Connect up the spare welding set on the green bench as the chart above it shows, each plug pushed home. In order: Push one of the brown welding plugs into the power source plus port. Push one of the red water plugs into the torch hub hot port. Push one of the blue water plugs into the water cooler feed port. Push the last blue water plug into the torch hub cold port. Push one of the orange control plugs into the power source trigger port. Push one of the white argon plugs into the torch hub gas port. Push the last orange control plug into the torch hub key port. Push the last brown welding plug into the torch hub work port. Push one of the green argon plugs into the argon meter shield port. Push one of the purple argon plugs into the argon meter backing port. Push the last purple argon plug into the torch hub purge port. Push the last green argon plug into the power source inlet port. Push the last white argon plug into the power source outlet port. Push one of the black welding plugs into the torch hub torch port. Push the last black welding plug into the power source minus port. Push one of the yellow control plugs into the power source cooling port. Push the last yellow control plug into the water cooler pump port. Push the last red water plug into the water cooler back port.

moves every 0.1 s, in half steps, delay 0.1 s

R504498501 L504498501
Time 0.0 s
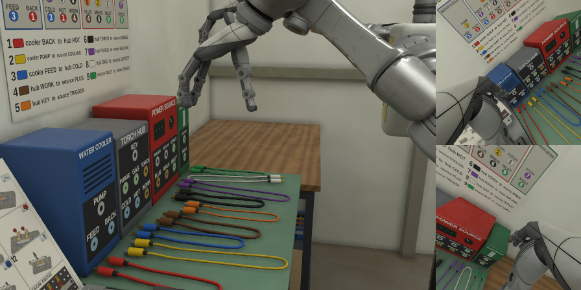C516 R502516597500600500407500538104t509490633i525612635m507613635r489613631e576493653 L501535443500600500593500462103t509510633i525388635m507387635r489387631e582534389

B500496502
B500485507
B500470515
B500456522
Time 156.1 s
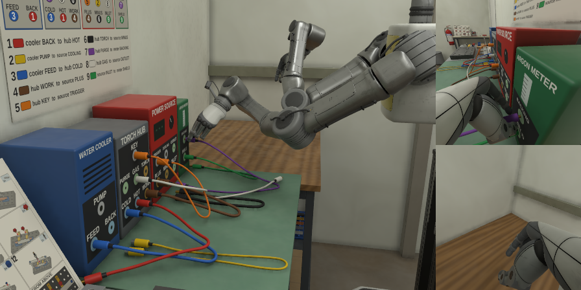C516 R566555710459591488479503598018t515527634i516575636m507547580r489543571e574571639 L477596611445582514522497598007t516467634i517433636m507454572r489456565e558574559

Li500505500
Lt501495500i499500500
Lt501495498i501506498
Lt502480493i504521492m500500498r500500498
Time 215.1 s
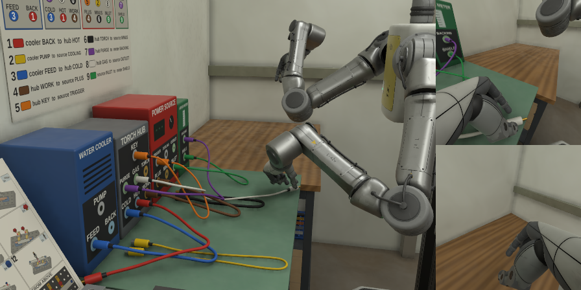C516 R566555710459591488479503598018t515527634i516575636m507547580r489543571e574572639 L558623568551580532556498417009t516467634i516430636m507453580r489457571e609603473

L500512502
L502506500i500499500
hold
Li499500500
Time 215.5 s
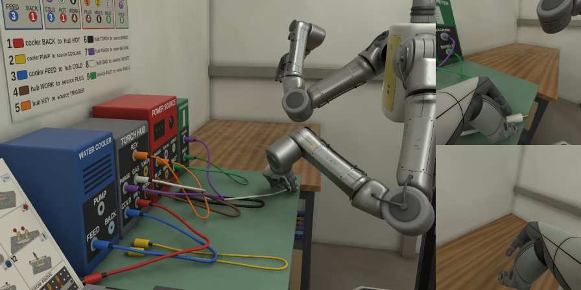C516 R566555710459591488479503598018t515527634i516575636m507547580r489543571e574572639 L557625568551580532556498417008t516467634i517431636m507453580r489457571e609603474

Lt500498500i499501500
Lt501495500i500505500
L502508498498500500500
Lt501494500i500506500e501504508
Lt501494500i500506500
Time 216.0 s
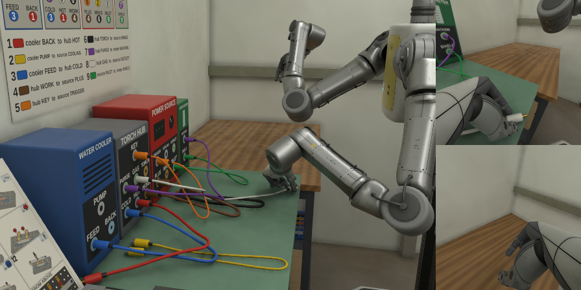C516 R566555710459591488479503598018t515527634i516575636m507547580r489543571e574572639 L557625568551580532556497417004t516465635i517435636m507453580r489457571e609603474

Lt500498500i500506500
Lt503483494i502515494m500500498r500500499
L502508500t504468486i506529485m500500496r500500497
L502506500t506456477i508538476
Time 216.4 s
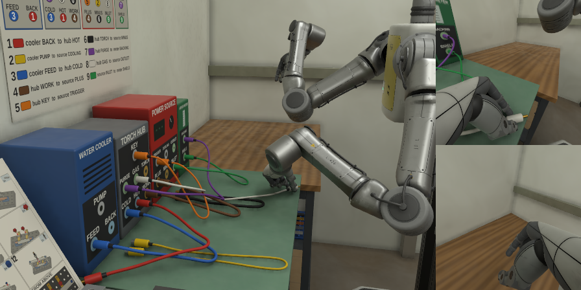C516 R566555710459591488479503598018t515527634i516575636m507547580r489543571e574572639 L557625568551580531556497417001t516464634i517439635m507453578r489457570e609603474

L500502500t506457478i508537478m500500497r500500497
Lt506458478m500500497r500500497
Lt506459479m500500497r500500497
Lt506459479m500500497r500500497
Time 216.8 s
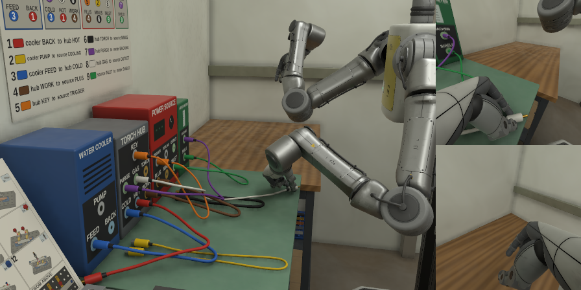C516 R566555710459591488479503598018t515527634i516575636m507547580r489543571e574572639 L557625568551580531556497417001t516463634i518439635m507453574r489457566e609604474

Lt506459479m500500497r500499497
Lt504468486i506529485r500500498
Lt501489497i502511497m500500501r500500501
Lt500501500i500499500
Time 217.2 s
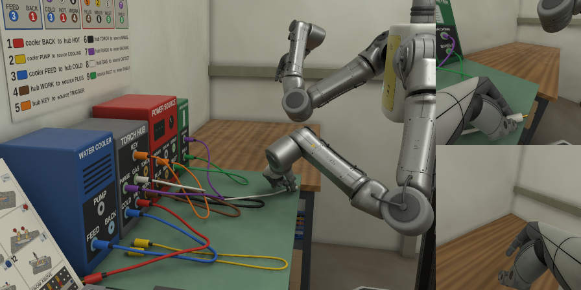C516 R566555710459591488479503598018t515527634i516575636m507547580r489543571e574572639 L557625568551580531556497417002t516464635i518438636m507453573r489456564e609603474

hold
Li500500499
Lt500501500i500500499
Lt500503500i500498500
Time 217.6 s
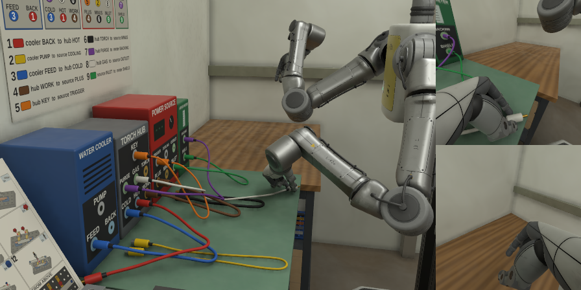C516 R566555710459591488479503598018t515527634i516575636m507547580r489543571e574572639 L557625568551580531556497417004t516465634i517436635m507453574r489456565e609603474

Lt499505500i499497500
Lt499505500i499497500
Lt499505500
L504500499t499505500i499497500
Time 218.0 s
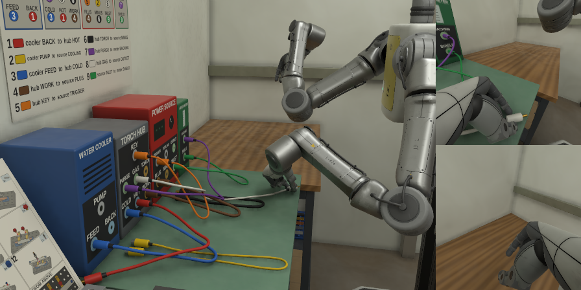C516 R566555710459591488479503598018t515527634i516575636m507547580r489543571e574572639 L557625568551580531556497417007t516467634i517434635m507453574r489456565e609604474

L507500503500504500500t499505500i500497500
L511500506500508500500t500502500i500498500m500500506r500500506
Lt500493499i500505499r500500505
Lt501483496i502516495m500500502r500499501
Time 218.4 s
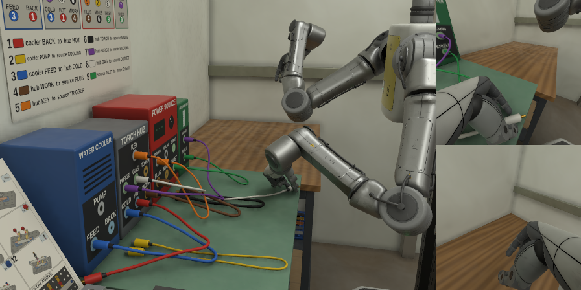C516 R565555710459591488479503598018t515527634i516575636m507547580r489543571e574572639 L558625569552580530553497415009t515469633i517433635m507453578r489457570e608603475

Lt503472491i504526490m500500497r500500497
Lt502475491i504524490r500500497
Lt501484495i503515494m500500497r500500497
Lt500493498i501507498m500500497r500500497
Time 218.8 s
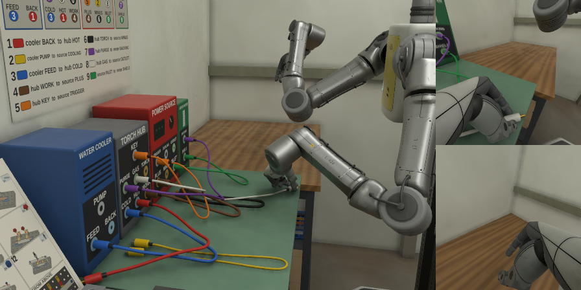C516 R566555710459591488479503598018t515527634i516575636m507547580r489543571e574572639 L558625569552580530553497415001t516463633i521439634m507453575r489456566e608603475

Lt499501500i496498500m500500497r500499497
Li498499500m500500497r500499497
L502502500t500495499i500504499m500500497
Lt501489497i502511497m500500497r500499498
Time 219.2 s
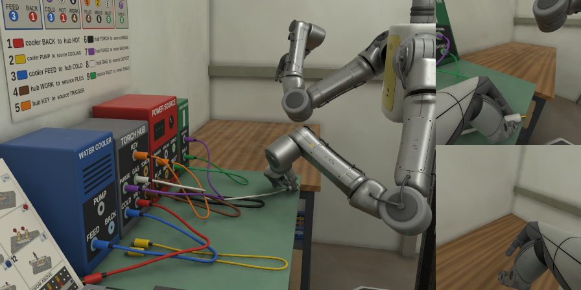C516 R566555710459591488479503598018t515527634i516575636m507547580r489543571e574572639 L558625569552580530553497415003t516465633i517437634m507453571r489455563e608603475

Lt501486495i502514495m500499497
Lt501484494i502516493r500499498
Lt501484494m500499498
Lt502482494i503517493
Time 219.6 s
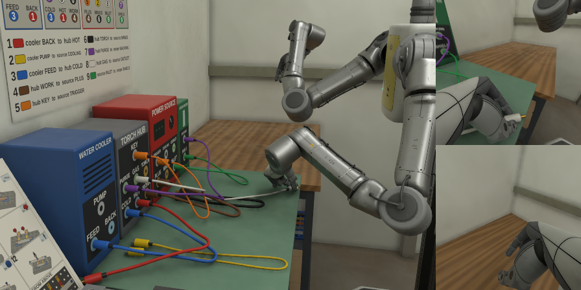C516 R566555710459591488479503598018t515527634i516575636m507547580r489543571e574572639 L558625569552580530553497415002t516463633i517438634m507451568r489454560e608603475

Lt502484495i503515494
Lt500493498i501507498
Lt500501500i499500500m500500501
Li499499500
Lt500501500
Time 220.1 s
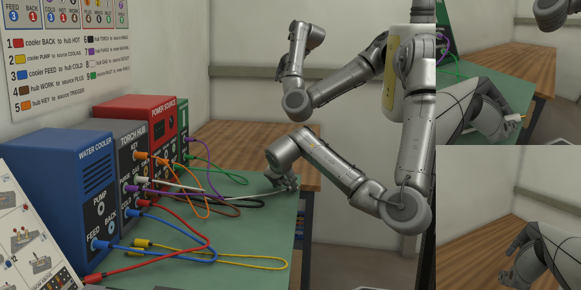C516 R566555710459591488479503598018t515527634i516575636m507547580r489543571e574572639 L558625569552580530553497415004t516465633i517436634m507451569r489454560e608603475

Lt500501500i500499500
Lt500502500i500498500
hold
Lt500502500
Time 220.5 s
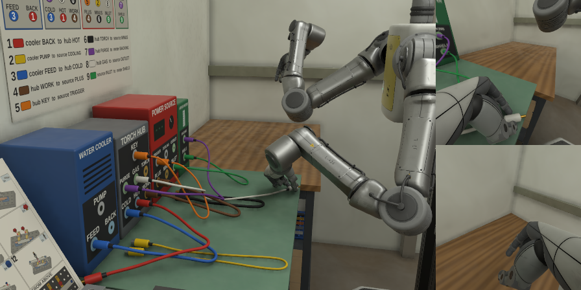C516 R566555710459591488479503598018t515527634i516575636m507547580r489543571e574572639 L558625569552580530553497415006t516466633i517435634m507451569r489454560e608603475

hold
Lt500502500
hold
Lt500502500
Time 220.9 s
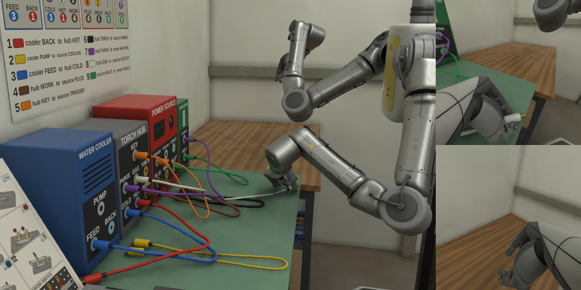C516 R566555710459591488479503598018t515527634i516575636m507547580r489543571e574572639 L558625569552580530553497415007t516467633i517435634m507451569r489454560e608603475

hold
hold
Lt499502501i499497500
Lt499508501i499490500m500500502r500501504
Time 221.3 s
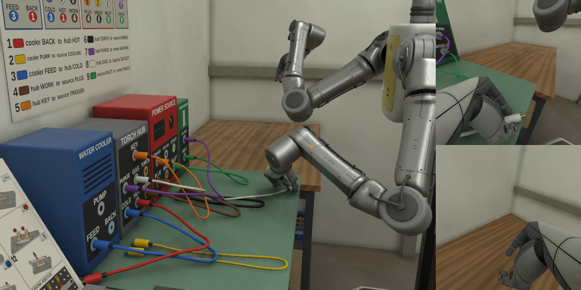C516 R566555710459591488479503598018t515527634i516575636m507547580r489543571e574572639 L558625569552580530553497415008t516467633i517435634m507451569r489454560e608603475

Lt498511501i498487500m500503505r500501506
Lt498512502i499487501m500501504r500501507
Lt498510501i499490501m500501508r500501506
Lt499505501i500493501m499500507r500501505
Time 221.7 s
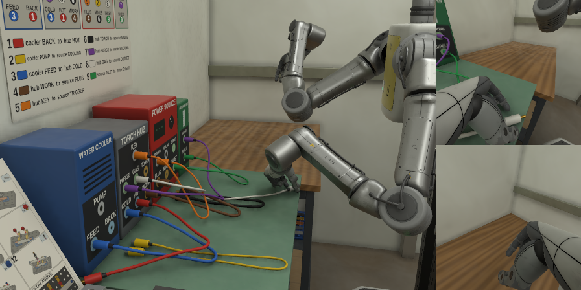C516 R566555710459591488479503598018t515527634i516575636m507547580r489543571e574572639 L558625569552580530553497415022t514476634i516421635m507453574r489455568e608603475

Lt500499500i500499500
Lt501490499i501508500m500500501r500501500
Lt502482497i502516498m500500497r500500497
Lt502477494i502521495
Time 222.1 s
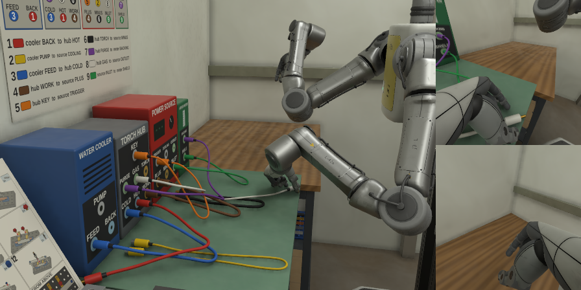C516 R566555710459591488479503598018t515527634i516575636m507547580r489543571e574572639 L558625569552580530553497415012t516469633i517427635m507454578r489457569e608603474

L504500499500498500500t501482495i502517495m500500496r500500497
L504496497500494500500t499493499i500506499m500500497r500500497
Lt499501501i500500501m500500497r500500497
Lt499500501m500500497r500499497
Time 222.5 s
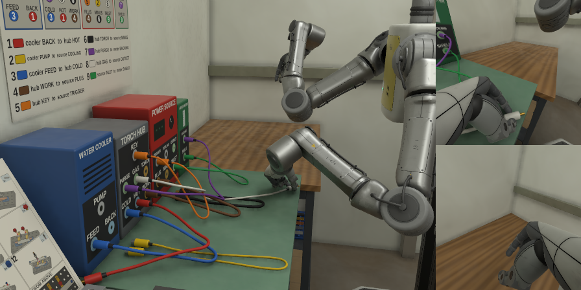C516 R566555710459591488479503598018t515527634i516575636m507547580r489543571e574572639 L559625568551580531555497417001t517461632i517433634m507453574r489456565e610604474

Lt499497500i500504500m500500497r500499497
L502500502t500496499i500504499m500500497r500499497
Lt500495499i500505499m500500497r500499497
Lt500494499m500499498
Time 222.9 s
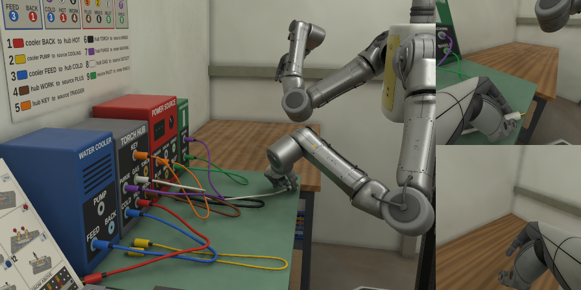C516 R566555710459591488479503598018t515527634i516575636m507547580r489543571e574572639 L559625569551580531555497417001t517461633i517434634m507453569r489454561e609604474

Lt500492498i501507498m500499498r500499499
Lt500490497i501509497m500498499
Lt500489496i502511496m500499499
Lt500487496i502513496
Lt500485495i502515495
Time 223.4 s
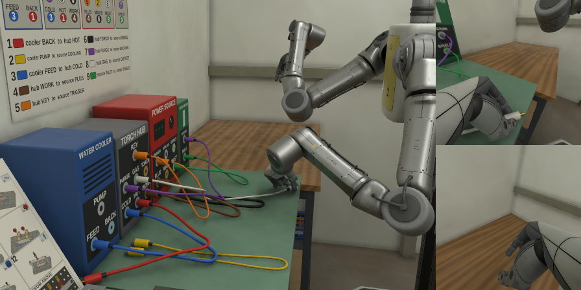C516 R566555710459591488479503598018t515527634i516575636m507547580r489543571e574572639 L559625569551580531555497417001t517460633i517434634m507452568r489454561e609604474

L502498500t500484494i502516495
L502492500t501483494i503517494
L502482502t500486495i502514495
L502474502t499492498i501508498r500499499
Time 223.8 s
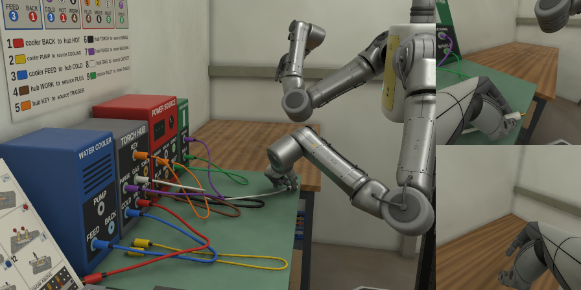C516 R565555710459591488479503598018t515527634i516575636m507547580r489543571e574572639 L559623569551580531555497417000t517460633i517435634m507452568r489454561e609603474

L502468502500498500500t499495499i501506499
L500466502500494500500t499495498
L499472504500494500500t499493498i501508498
L500484502t499492498
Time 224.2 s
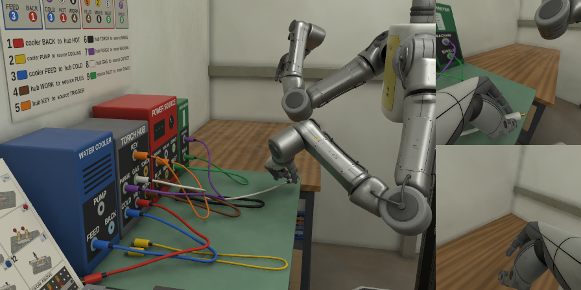C516 R566555710459591488479503598018t515527634i516575636m507547580r489543571e574572639 L558617569550580532558497418001t517461633i518434635m507452568r489453560e608603474

Lt499492498
Lt499492498
Lt499492498
Lt499492498
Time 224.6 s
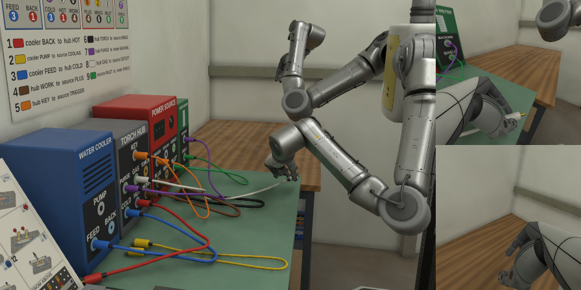C516 R565555710459591488479503598018t515527634i516575636m507547580r489543571e574572639 L558617569550580533558497418001t517460634i517434635m507452568r489453560e607603474

L500496502500498502500t499492497i501509497
L495476511500486502500t499492497
L489454522500470500500t499492497e508518529
L486444526502462500500t499491497e510524541
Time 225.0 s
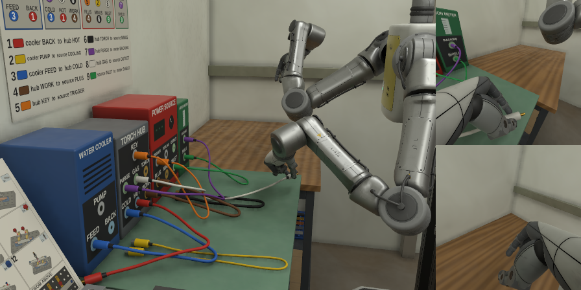C516 R565555710459591489479503598018t515527634i516575636m507547580r489543571e574572639 L556611572545580539569497427001t517460634i517435635m507452568r489453560e608604476

L486446526500462500500t499488496i502511496e507524546
L484450527500462500500t499486496i502513496
L482452527500460502500t499484495i502515495
L479456525500460502500t500482494i503517494
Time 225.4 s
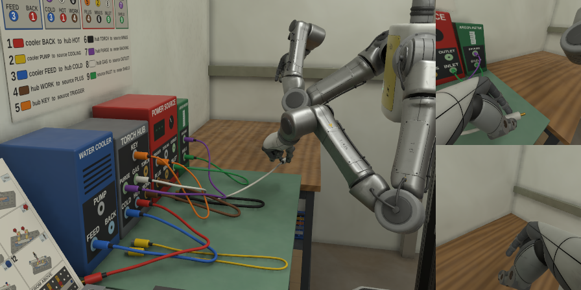C516 R565555710459591488479503598018t515527634i516575636m507547580r489543571e574572639 L551600578532580551586497449000t517459634i517434635m507452568r489453560e609609486

L479458523500462500500t500481492i504520492
L477462522500462500500t499481492
L475464520500460502500t499481492
L475466520500460502500t500481493
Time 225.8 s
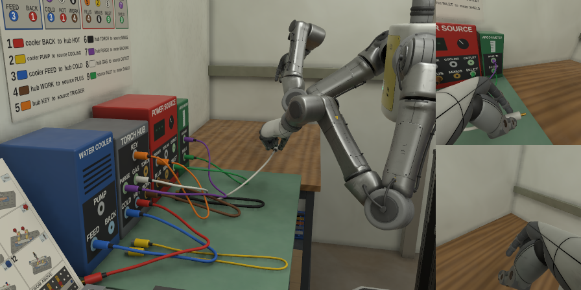C516 R565555710459591488479503598018t515527634i516575636m507547580r489543571e574572639 L546594582519580557596497472000t517459633i519434635m507452568r489453560e608612499

L472468518500462500500t499482493
L470472518498462500500t499482493e464498546
L468474517498460500500t499481493e454490533
L467476513500460500500t500481493e447486522
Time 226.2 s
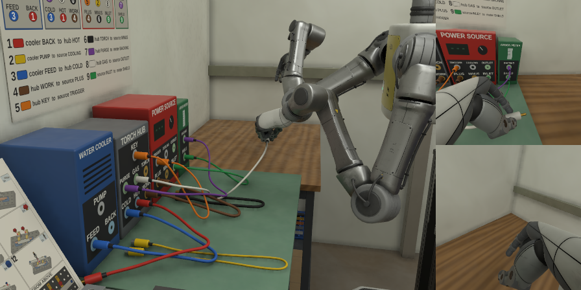C516 R566555710459591488479503598018t515527634i516575636m507547580r489543571e574572639 L539588586502580560600497500000t517459634i519435635m507452568r489453560e601612509

L467476511500462500500t500481493e449486528
L465480511498462502500t500481493e455486535
L463482509500460502500t500481492e450480530
L461486508500460500500t500481492e447478524
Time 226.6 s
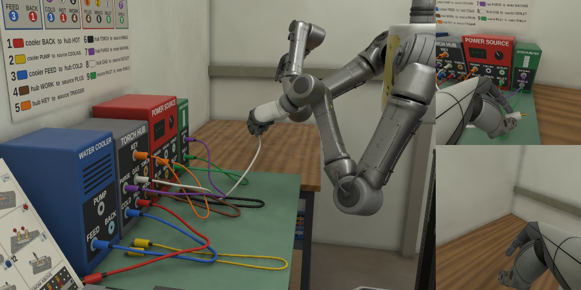C516 R566555710459591488479503598018t515527634i516575636m507547580r489543571e574572639 L530584588485580558596498528000t517459634i519435635m507452568r489453560e592609515

L458488504500462500500t500481492e442472518
L458488502500462500500t500481493e451476527
L458490500498462500500t500481493e465482539
L456494500498460500500t500481493e477484548
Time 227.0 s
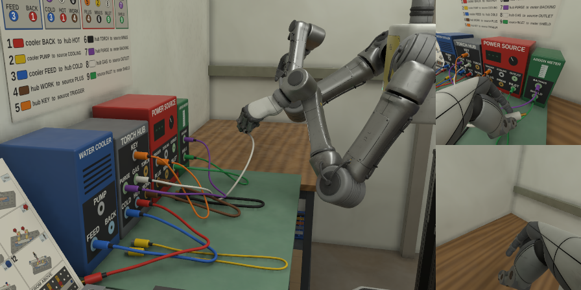C516 R565555710459591488479503598018t515527634i516575636m507547580r489543571e574572639 L520582588470580552584497553000t517459634i519435635m507452568r489453560e582605521

L453496499500460502500t500481493e478484546
L451500495500460502500t500481492
L449504493500462500500t500481492
L444508490500462500500t500481492
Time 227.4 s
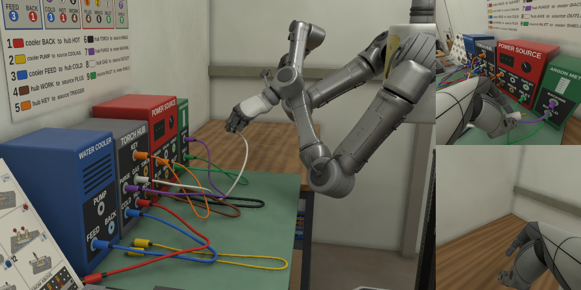C516 R566555710459591488479503598018t515527634i516575636m507547580r489543571e574572639 L509582587456580541566497575000t517459633i519434635m507452568r489453560e578602530

L441512486500460500500t500481493
L439516485498460500500t500481493e474478528
L435520483498462500500t500481493
L425530483498462500500t500481493
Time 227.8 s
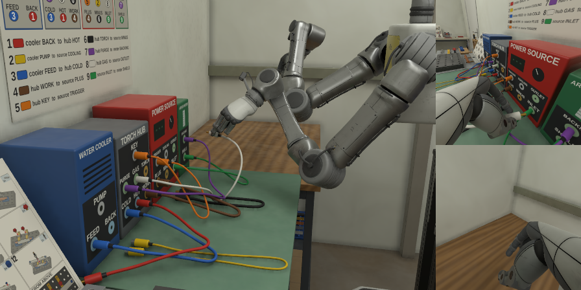C516 R566555710459591488479503598018t515527634i516575636m507547580r489543571e574572639 L495586584447580527542498591000t517459634i519435635m507452568r489453560e573597537

L417538486500464498500t500481492
L418540494499472496500t500481492
L427538500499484496500t500481492e467464523
L456522502500492500500t500481493
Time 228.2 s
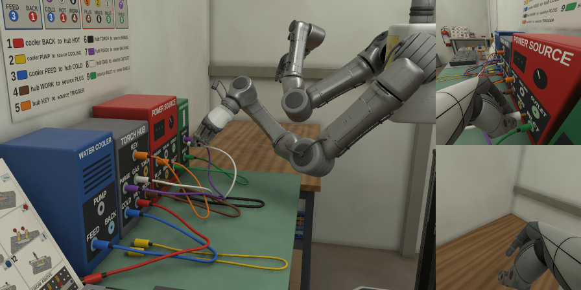C516 R565555710459591488479503598018t515527634i516575636m507547580r489543571e574571639 L478594582445582515523498597000t517459633i519435635m507452568r489453560e567591544

L484506498t500481493
Lt500484494i501518494
L504498497t500490497i500511497
Lt499493498i499509498
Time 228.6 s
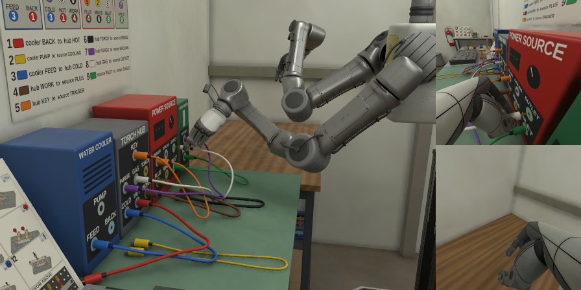C516 R566555710459591488479503598018t515527634i516575636m507547580r489543571e574571639 L476595582444582514521498598000t517459634i518434635m507452568r489453560e566590544

Lt499493497
Lt499492497i501509497
L501498496t500492497
Lt499492498
